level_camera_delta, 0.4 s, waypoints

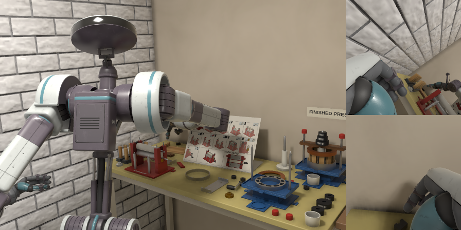R -23 584 2163, -25 86 44, 77 -10 62, 47, tips 21 10 153, 21 101 155, 9 55 93. L -614 593 1446, 96 4 28, 28 3 -96, 60, tips 21 -18 153, 30 -98 155, 6 -98 154. Base. Camera 675, -1 20 98, 100 5 0

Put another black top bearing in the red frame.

R518504501514525515479t500516500i501488500m500499499 L500500500500500500499t500500500i500500500m500500500 B500500500
